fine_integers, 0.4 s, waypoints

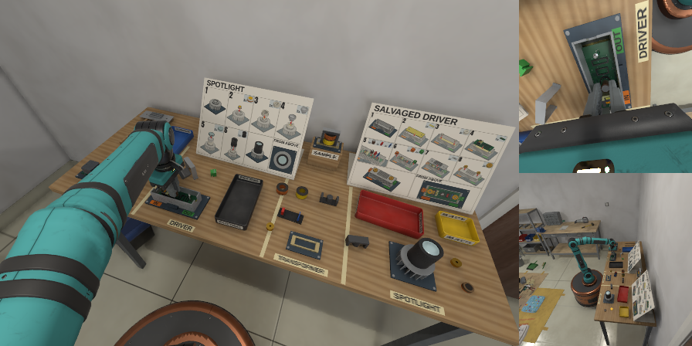R 392 319 57, 0 0 -100, -95 -32 0, 14. Base. Camera 158 -193 674, 56 40 -73, 60 -80 2
39214,31878,5686,-25495,18351,20,1434,0,0,0

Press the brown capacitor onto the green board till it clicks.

39215,31890,5256,-25531,18322,-25,5,-9,34,1
